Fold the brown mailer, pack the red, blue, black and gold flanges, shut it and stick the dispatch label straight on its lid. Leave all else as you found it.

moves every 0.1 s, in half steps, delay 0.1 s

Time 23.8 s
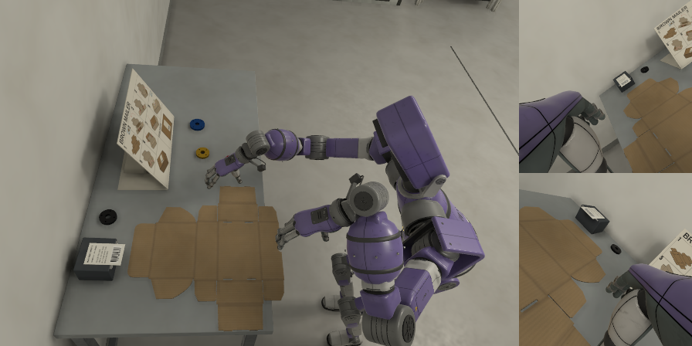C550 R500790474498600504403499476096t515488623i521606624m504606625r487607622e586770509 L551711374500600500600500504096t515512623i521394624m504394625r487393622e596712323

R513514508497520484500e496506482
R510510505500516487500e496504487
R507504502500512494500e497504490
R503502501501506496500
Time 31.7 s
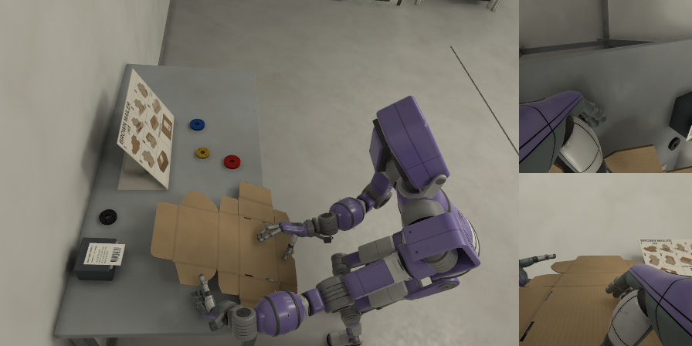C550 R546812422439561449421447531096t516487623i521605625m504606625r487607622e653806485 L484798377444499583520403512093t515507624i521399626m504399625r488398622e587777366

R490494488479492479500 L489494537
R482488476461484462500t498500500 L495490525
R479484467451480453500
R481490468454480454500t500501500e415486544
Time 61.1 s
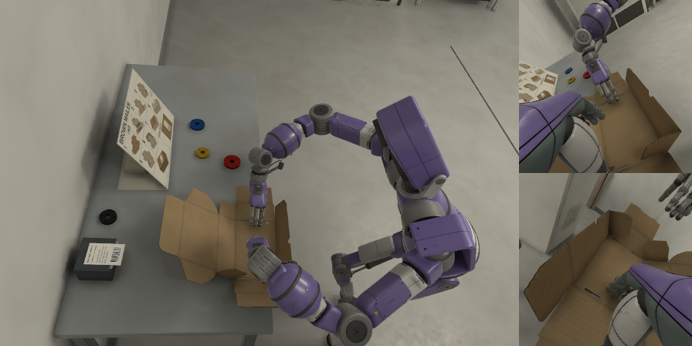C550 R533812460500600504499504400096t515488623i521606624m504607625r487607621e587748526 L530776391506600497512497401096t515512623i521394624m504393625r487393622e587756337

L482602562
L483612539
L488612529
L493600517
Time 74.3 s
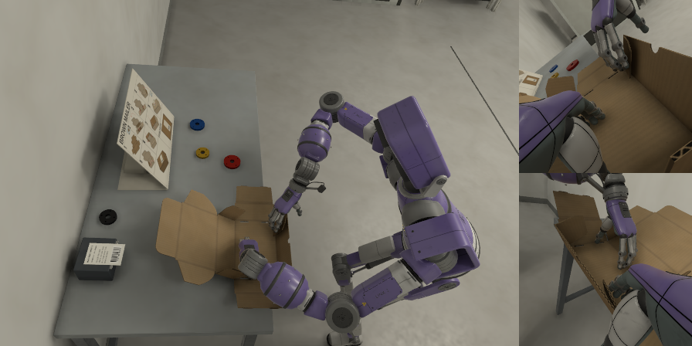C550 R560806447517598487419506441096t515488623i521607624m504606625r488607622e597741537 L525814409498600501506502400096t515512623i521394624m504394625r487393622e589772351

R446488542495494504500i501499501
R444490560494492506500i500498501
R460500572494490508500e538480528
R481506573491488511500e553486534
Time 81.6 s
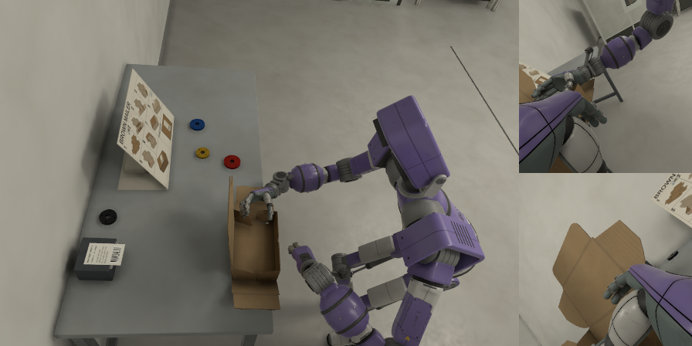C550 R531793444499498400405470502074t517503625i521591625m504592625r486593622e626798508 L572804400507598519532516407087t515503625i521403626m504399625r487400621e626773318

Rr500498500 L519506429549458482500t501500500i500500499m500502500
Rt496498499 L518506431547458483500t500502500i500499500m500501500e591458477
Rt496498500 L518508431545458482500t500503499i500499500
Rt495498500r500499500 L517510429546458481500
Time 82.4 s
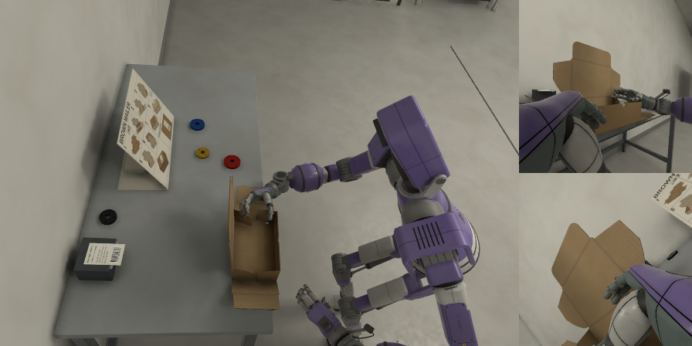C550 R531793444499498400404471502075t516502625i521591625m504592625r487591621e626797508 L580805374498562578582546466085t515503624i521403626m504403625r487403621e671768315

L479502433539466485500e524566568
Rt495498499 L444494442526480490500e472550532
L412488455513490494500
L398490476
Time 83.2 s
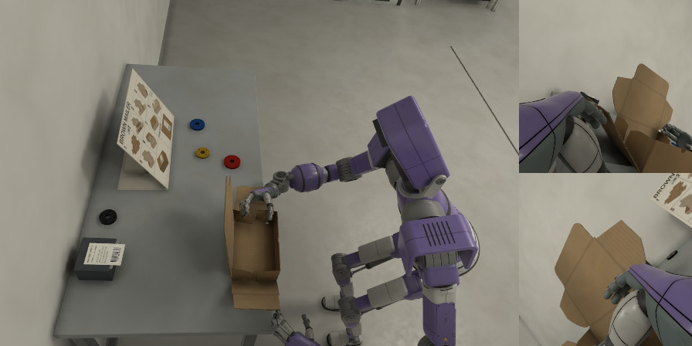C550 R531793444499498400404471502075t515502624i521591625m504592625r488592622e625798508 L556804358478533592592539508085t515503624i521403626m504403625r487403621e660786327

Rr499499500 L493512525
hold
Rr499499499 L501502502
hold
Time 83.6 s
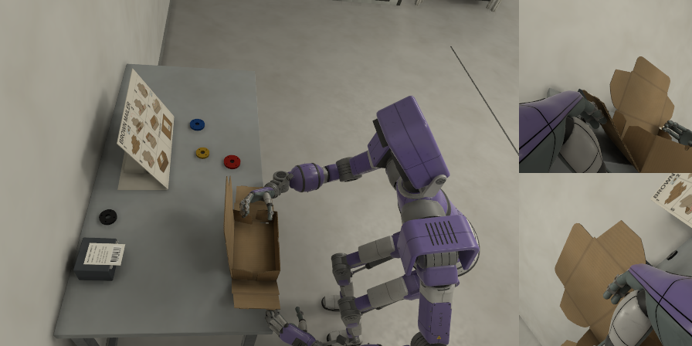C550 R531793444499498400404471502075t515502624i521591625m504592625r488592622e625798508 L554806364477533592592539509085t515503624i521403626m504403625r487403621e658789329

hold
hold
L493496498e491494492
L484488497498504501500t500497500i500502500m500503500r500503500
L472472503480520515500t500495501m500501500
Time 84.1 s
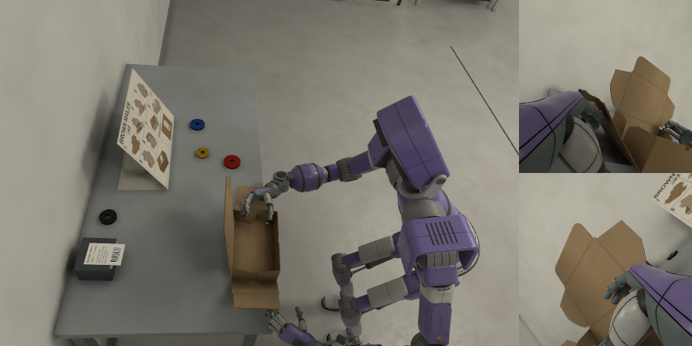C550 R531793444499498400404471501075t515502624i521591625m504592625r487592621e625797508 L553806364477533592592539509085t515503624i521403626m504403625r487403621e657788329

L462456512460538532500t500486501i500506501m500504500r500505500
Rr499500501 L457450522455546542500t501473500i499514501m500508500
L459452530456548541500t501471498i499516501m500509500r500504500
L460454540458548539500t503465492i500521498m500513499r500503500
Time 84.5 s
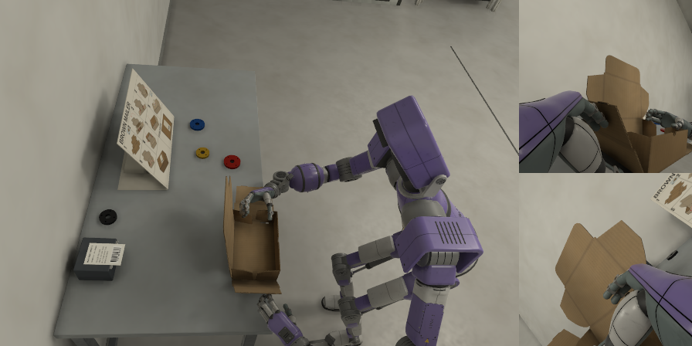C550 R531793444499498400404471501075t515502624i521591625m504592625r487592621e625797508 L547799366490550586581554478064t515489625i521411627m504408625r487408621e643784324

Rt498503500i500496500m500497500r500497500 L463458548461544536500t499515500i501496499m500502500r500505500
R504510492499502498500t500508500i500495500r500495500 L468464552465536530500i501488498
R506514487501504497500t501522499i499488500m500493500r500492500 L471472553472528530500t498517502i500497499m500506500r500512500
R510516484503504495500t502537494i499479499m500488499 L475490552499512538500t500506500i500498500m500503500r500505500
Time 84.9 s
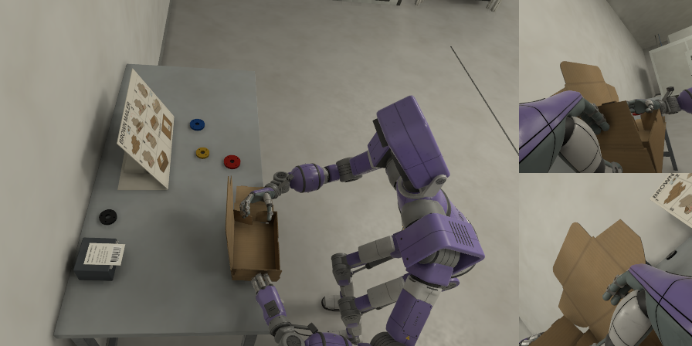C550 R531793443498499400404471502065t516508625i521587625m504589625r488590622e626798508 L539790376499574568549559436056t515487625i521417625m504414625r487413621e622779325

R510518484503502495500t502542488i499474496m500484498r499493500e510500505 L478506551525502547500t500504500i500496500m500499500r500499500e497548551
R506520487503502495500t501527491m500486498 L486516549525500538500t500507500i500491500m500494500r500494500
R505522490503502497500t500507497i500493498m500493499r499494500 L487516546509500527500t500502500i500494500m500498500r500498500
R505524488505502496500t498491504i500504501m500499500 L491516543490500520500t500501500i500495500m500499500r500499500
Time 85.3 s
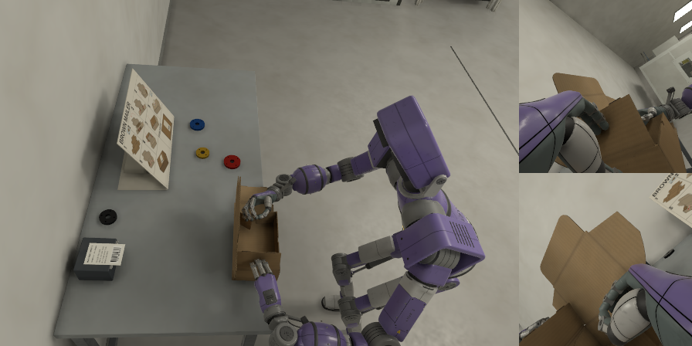C550 R532795441496501400404472504002t519550615i520561622m505572623r491587621e627798509 L534791387482564575527577442061t515491625i521416625m504415625r487414621e619785333

R505528488505500496500t497476508i501512503m500504502r498493500 L491516538472500517500t500497500i500501500m500503500r500503500
R506526492503500495500t495468508i501515503m499507502r497492500 L491518532459502517500t501493500i500504500m500502500
R505526496t494469506i501512502r497491500 L491518524454504519500t501484499i500511500m500504500r500505500
Rt491472503r496490500 L497518516456506527500t502471494i500518498m500508498
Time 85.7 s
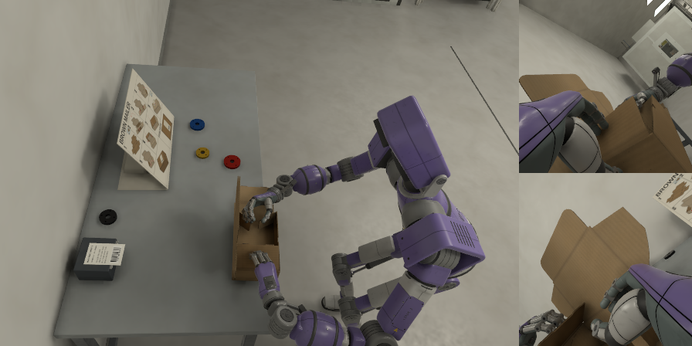C550 R532796439495505400404471503029t522531623i521574625m505575625r492586621e627798509 L532795394473575560516565426055t515487625i521416625m504417625r487417621e617786335

Rt489477500r496489500 L501520508460510534500t502469492i500522497m500511498r500506500
Rt487481499r496488500 L505518503476508522500t501480495i500515498m500507499r500506500
Rt486484498r496488500 L507514502t500487497i500510499m500506500r500509500
Rt484487498r496489500 L509514501498502501500t500496500i500503500m500502501r500507500
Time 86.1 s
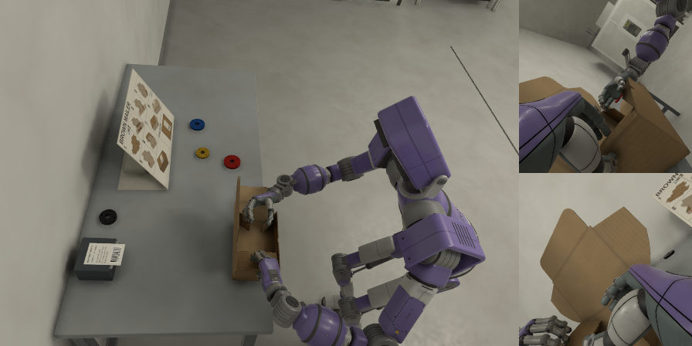C550 R532795439495505400404471504049t522514625i521578625m504577625r491582621e627797509 L532798393461582543502547412026t515470622i521430624m504427624r487424621e617783332

Rt487492499i500499500r495494501 L509514501t501503501i500500501m500499501
Rt493509499i500494500m500498500r496497501 L509516503495502497500t502506502i500499501m500497501
Rt495524496i499487498m500494499r497498500 L508516504489500497500
Rt497536490i499481496m500490498r497497500 L504516505480500498500t502498500i500504499m500502500r500501500
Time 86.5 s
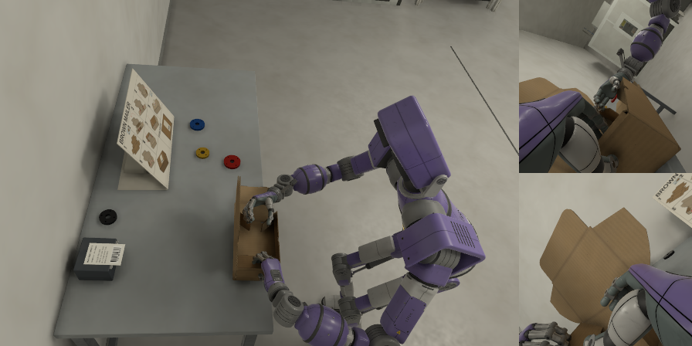C550 R532795439495506400404471503042t521519624i521574625m504577625r491582622e627797509 L535800394462583541501545411031t515474623i520428625m504427625r487430621e618783331

Rt497521494i500490498m500494499 L500514506472500498500t500496500i501506499m500504500r500504500
Rt496500500i500502500m499500500 L498514507464500499500
R500522500t497486505i500509502m499503501r496495500 L497514505460500498500r500503500
R497518503495500491500t496482505i500510502m499505501 L499514503464500499500t501494499i500505500m500502500r500503500
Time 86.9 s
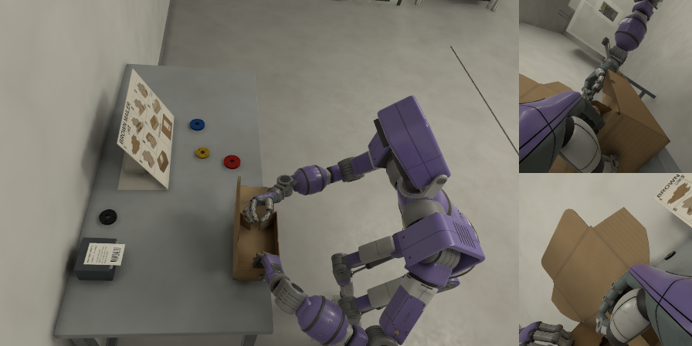C550 R533796439495505400405469503010t520543619i521564623m505571624r492584621e628798509 L535803394462590522501524403027t515473624i521431625m504430625r487433621e616780330

R494512508493498492500t495484504i500505501m499501501r497491500 L498514501472500498500t501493498i500505499m500503499
R494508513491498492500t495480503i500509501m499506501r497494500 L499518496t501493498i499506499r500502500
R492504513491500492500t495487502i500503501m500501501r497491500 L498520494502500499500t501493499i500506499m500503500r500502500
R492500513493500492500t495483501i500507501m500506501r496498500 L499516492510500499500t501493499i500506499
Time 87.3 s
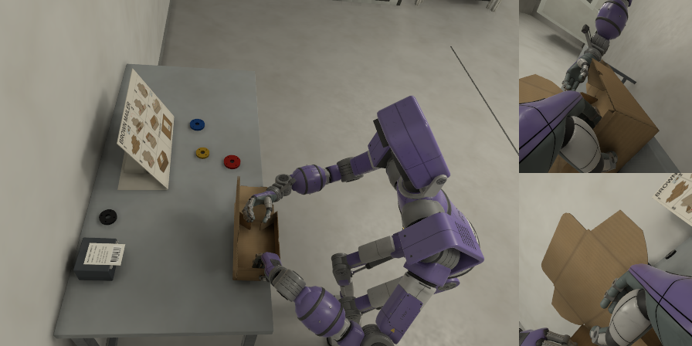C550 R532795440496502400404471503034t519525624i521575625m504575625r491579621e627798508 L535806393462592507502508400018t516467622i521435624m504433624r487436621e612778330

R492498513494498494500t495480499i500509500m500510500r496507500 L499508492513500500500t501493498i500506499m500503500r500502500
Rt496475498i500513500m500514500r496513501 L498504494519500500500t501492498i500508498m500504499e516502491
R497504503t497479498r495515501 L498500492523500499500t502492498i500509498m500504499r500504499
Rt497484498r495514499 L498498492525500500500t502490497i500509498m500504499
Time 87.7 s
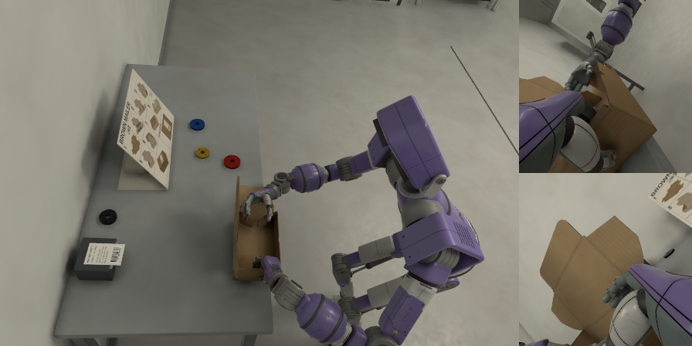C550 R531793442497499400404473503068t516504624i521586626m504586625r488584622e626797509 L535807393462591518501520402014t515464622i521436625m504435625r487436622e615779328

Rt496491498r496511499 L498496494528498502500t502490497i499511498m500505499r501505498
Rt498506501i500498500m500498500r500502499 L498494494530498501500t502488496i499511497m500506498r501506498
Rt500521502i500491500m500495500r501497500 L498494494525500500500t502487496i499512497
Rt501533499i500485499m500492499r501496500 L497500497504500501500t503485495i499512496m500507498
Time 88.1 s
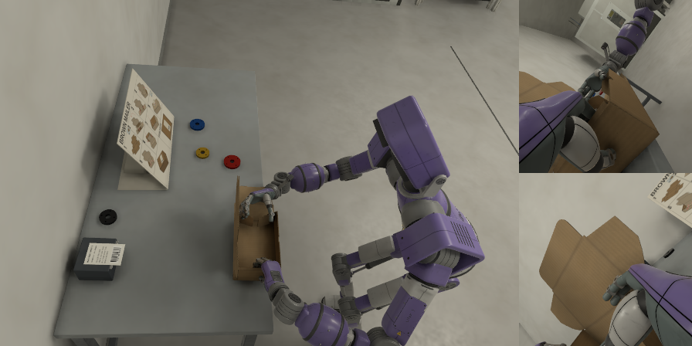C550 R531793442497499400404474503074t516499624i521587626m504588625r487594621e625797509 L535806392462586534501538407012t515464622i521438625m504436625r488435622e618781329

Rt501531497i500486499m500493499 L498508501479500500500t503484494
Rt499490499i500509500m500504500r499497500 L499514503458498499500t504482494i500512496r500507497
Rm500508501 L502520506447498498500t504481493i500513495m500507497
Ri500513500 L501526508445500499500
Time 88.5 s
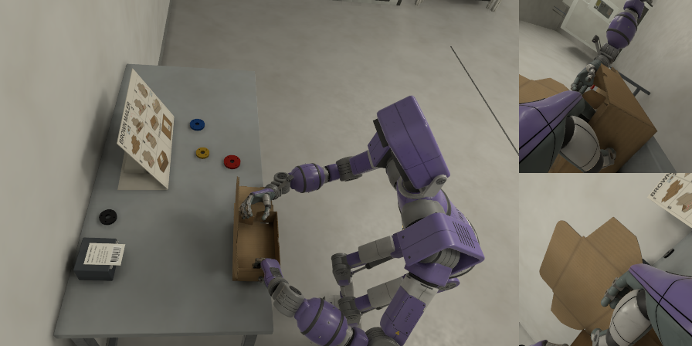C550 R531794442497499400404473503039t516526624i521576625m504582625r489592621e626797509 L535807392462590522501524403010t515463622i521439625m504438625r488437621e616779328

Rt500491500r498497501 L501532508445500499500t504481493i499512496m500506498
Rt499495500 L501528508451500497500t504481492i499512496
Rt499496500 L502518508459500496500t504479491i499512496r500500501
L501512504470506497500t505477489i500513495m500504499
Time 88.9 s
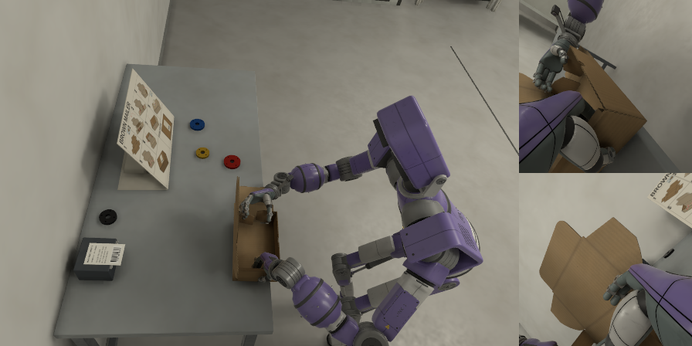C550 R531793443497499400404473503071t516504625i521589625m504590626r488590622e625797509 L535809392462591483502482402004t515462622i520442624m504443623r488442619e607775331

L501508502480512498500t505475488i500514495r500500501
L502508499489510499500t504473487i500515495m501504499r500502500
hold
Rr498498500 Lt504470485i500517493m500505498r500503499
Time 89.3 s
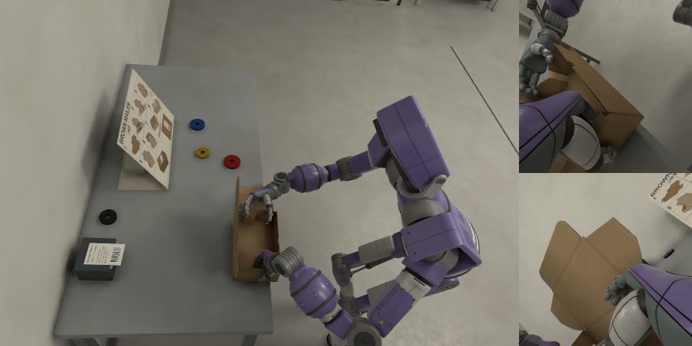C550 R530793443497499400404473503072t516503625i521589625m504590626r488590622e625797509 L535809392460588474496470405004t517462623i520442624m504444623r488442621e602774334

Rt498500499 Li499518493m500505498
R500500500t498501499 Lt504469484i499519492r500502499
R500478500r498498500 Lt503468483
R501456497502498499500 Lt504467482i500520491m500506497
R503452491522482503500t501500501r500499500
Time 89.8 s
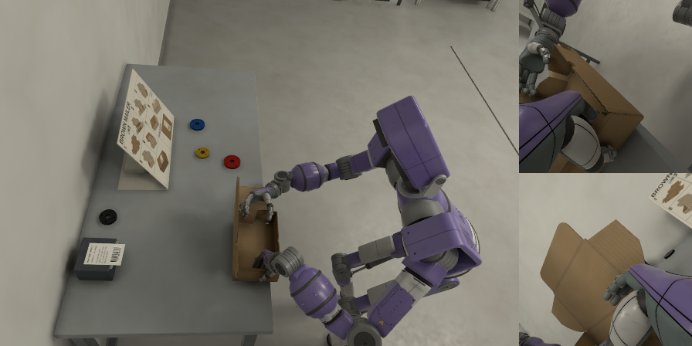C550 R531790443497499400404474503071t514504624i521589625m504590626r486589622e625797510 L535809392460588474496471404004t517462623i521442625m504444623r488445619e602774334

R506466486544464507500r501501500 Lt504465481i500521491r501501500
R506476486555456508500r501502500e412402572 Lt506464480m501507497
R508480485559454508500r501502500 L499508498499500498500
R508480485559454508500
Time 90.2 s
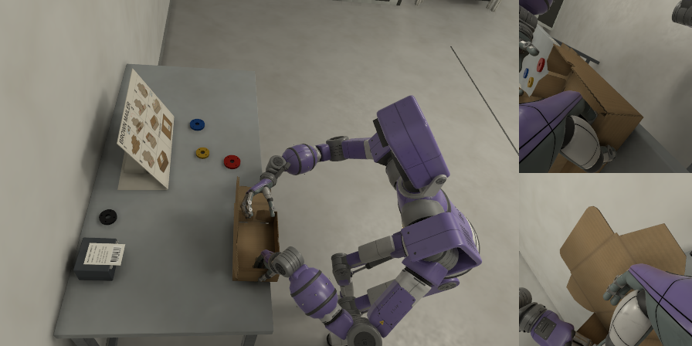C550 R533784439521530407408473471071t515504625i521589625m504590626r487589622e613783523 L535809392461588474496470405003t516461623i519442624m504444623r488446619e602773333

R507480483559454508500
R506482479560454510500
R505484477560454510500
R505486475556456511500
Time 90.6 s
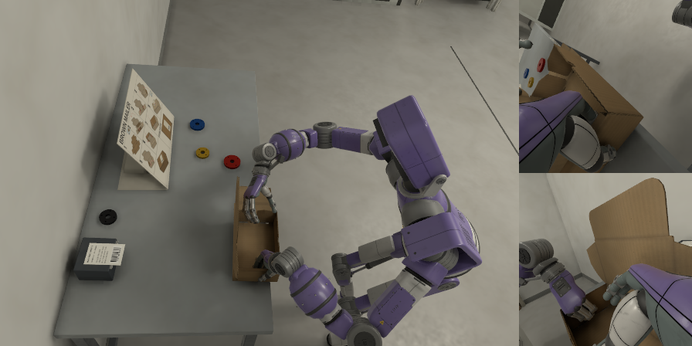C550 R536782437545566440427489433071t515504625i521589625m504590626r487590622e595766524 L535809392461588475496471404003t516461623i519442625m504444623r489446619e602773333

R501488470549458516500
R495496458524462534500
R491500446496464554500
R485508440480466563500e498522480 Lt504465480i501522490r500501500
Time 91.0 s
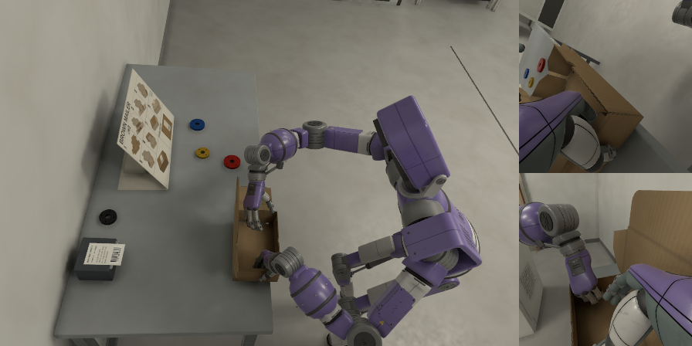C550 R536781430542587473451497413071t515504625i521589625m504590626r487590622e581756513 L535809392461588475496471404003t516461623i519442625m504443623r489446619e602773333

R478512438476468564500
R476516436478468564500
R476516436479470559500
R471522436483476545500
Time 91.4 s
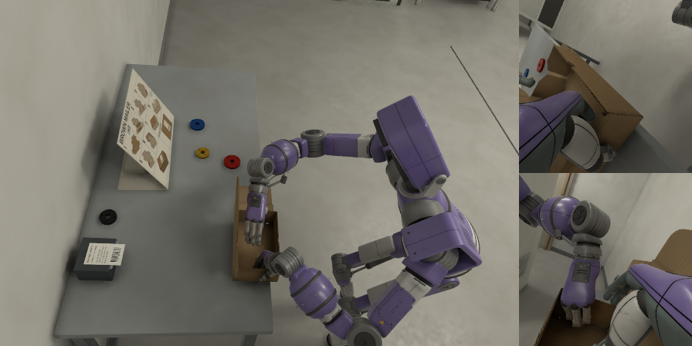C550 R530784417506593465482466408071t515504625i521589625m504590626r487590622e580762507 L535809392461588475496471404003t516461623i518442624m504443623r488446620e602773333

R467528431489484531500
R469530436495492516500
R475532449
R484532469
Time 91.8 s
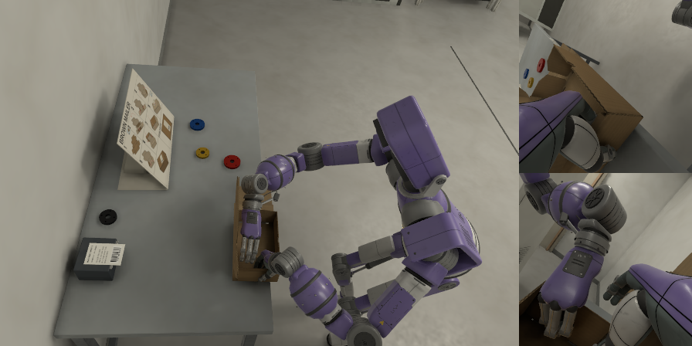C550 R523789403493590458499458409071t515504625i521589625m504590626r487590622e578767495 L535809392461588475496471404003t516461623i518442624m504443624r488446620e602773333

R493530483
R498518494
hold
R498500501
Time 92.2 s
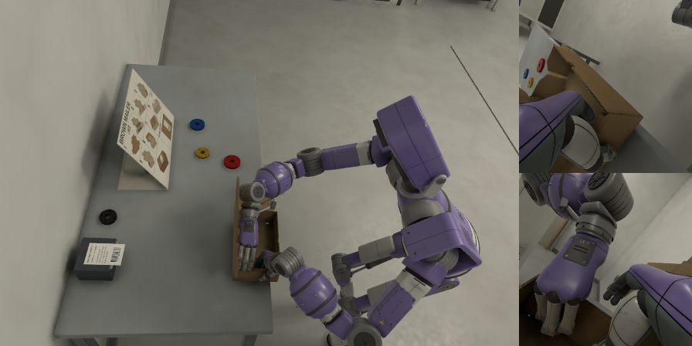C550 R522794400492590458499458409071t515504625i521589625m504590626r487590622e578769489 L535809392461588475496471404003t516461623i518442624m504443624r488446620e602773333

Lt503465480m500507497r500502499
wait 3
R500508500
R499514498
R499518498
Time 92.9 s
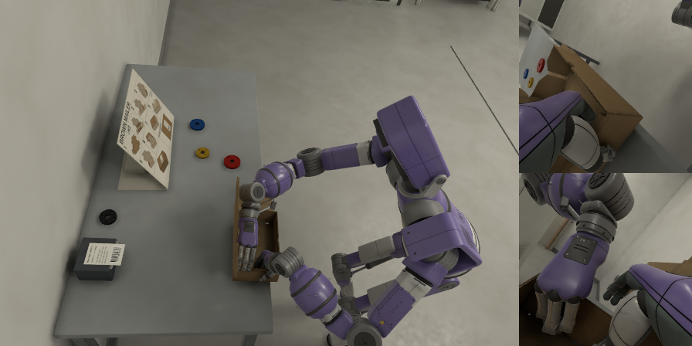C550 R522795400492591458499458409071t515504625i521589625m504590626r487590622e578769489 L535809392461588475496471404003t515461623i517442624m504444623r488447619e602773333

R497520499
R498520501
R500518500
R500514500
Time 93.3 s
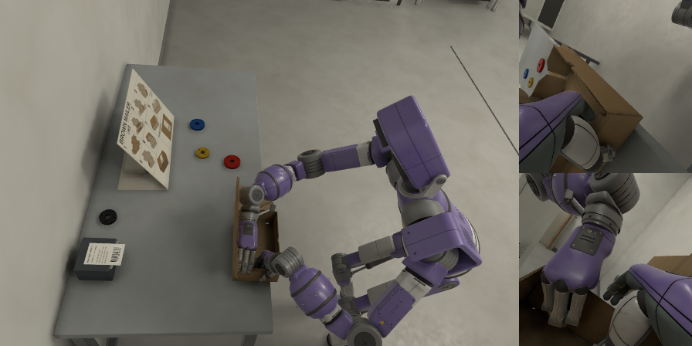C550 R522799400492590458499458409071t515504625i521589625m504590626r487590622e579770488 L535809392461589475496471404003t515461623i517442624m503444623r488447619e602773333

R498510501
R498506501e499496503
hold
Rm499499499
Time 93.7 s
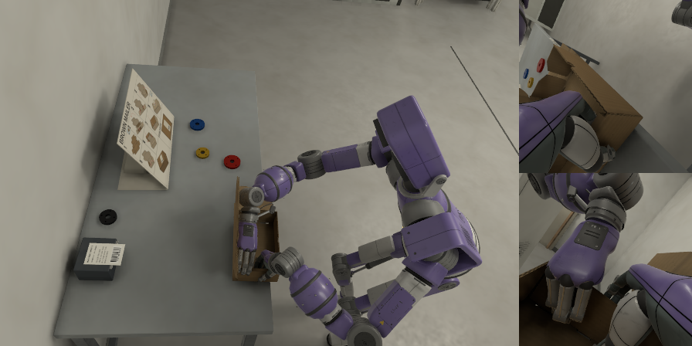C550 R522800399492590458499458409071t515504625i521590625m504590626r487590622e579771488 L535809392461589475496471404003t515461623i517442624m503444623r488447619e602773333

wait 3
Rm500498500
R498502501i501499500 Lt502469484i502520492m501504499
R498506501 Lt501477489i503515494m501502499r499500500
R498508501 Lt500483493i504512496m501500500
R500508500r500499500 Lt500487495i504510497r500499500
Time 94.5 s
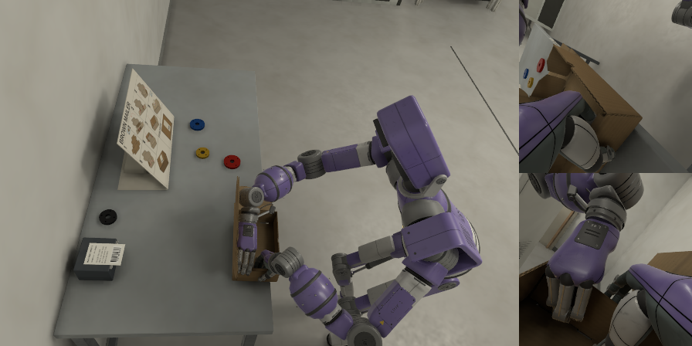C550 R522801399492590458499458409071t515504625i522589625m504590625r487591622e579771488 L535809392461588475496471404004t515462623i518442625m504443624r488446620e602773333

R501506502 Lt498490496i501507498m500499501r500499501
Lt497491497i500506499r500498501
Rm501498501r500497500 Lt497492498i500505499r500498501
Ri499499501m501497501 Lt498493498
R498498501 Lt499494498i500505498m500499500
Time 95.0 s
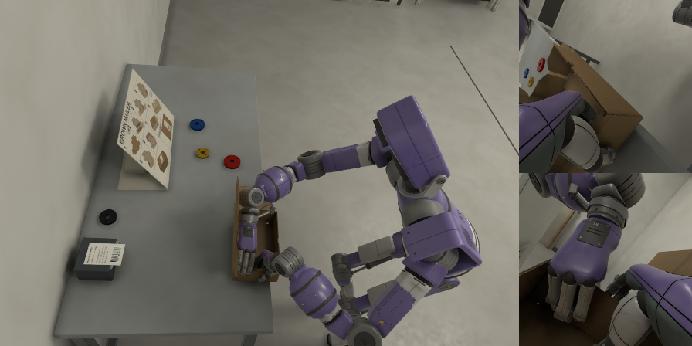C550 R522802399492590458499458409071t515504625i522590625m504590625r487592621e579771488 L535809392461588474496471404006t514463623i521441626m504442625r488444620e602773334

R498482501i499499500r501496500
R500464500 Lm500501499
R500450500r500499500 Lt499495498i500504499r500499501
R506444511505504494500t500502500i500498500m500496500r500496500
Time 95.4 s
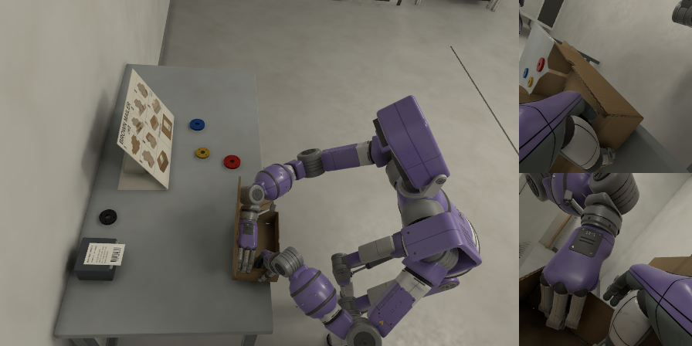C550 R522797400492591458499458409070t515504625i521589626m505587626r488588621e579770489 L535810392461588474496470405007t514463623i521441625m504441624r488444621e602773334

R516440543519514475500t500508500i500496500m499495500r500495500 Lm500501500
R528444575532526456500t500496500i500505500m499507500r500507500 Lt500495499r500501500
R532450595535532445500t500488500i500513500m500515500r500515500e490434566
R532462599527536441500t500485499i500511500m500516499r500516500
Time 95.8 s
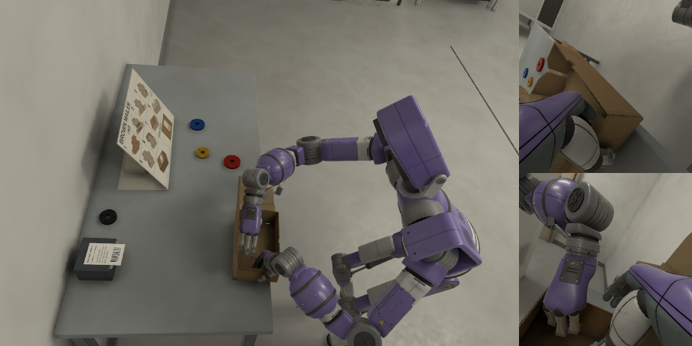C550 R527785411508596473479475405070t515505625i521590626m504589626r488590622e576761497 L535810392461588474496470405007t514463623i521441625m504442624r488443622e602773334

R528480600506546441500i500508499
R525496599487554441500i500503500r500503500
R525510603479560442500t500499500
R524514602477560442500
